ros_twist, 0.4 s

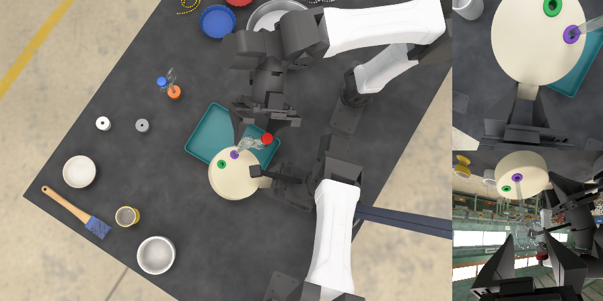R 268 -36 246, -22 87 -44, -89 -36 -28, 58. L 209 21 110, 41 20 -89, 11 -98 -17, 30. Camera 261 111 1001, 6 -14 -99, -93 -38 0

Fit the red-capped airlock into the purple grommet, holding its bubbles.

right_twist: {linear: {x: 0.001, y: 0.003, z: -0.005}, angular: {x: 0.00, y: 0.03, z: 0.01}}
right_gripper: {position: 0.054}
left_twist: {linear: {x: -0.003, y: 0.003, z: -0.004}, angular: {x: 0.01, y: 0.02, z: 0.00}}
left_gripper: {position: 0.025}
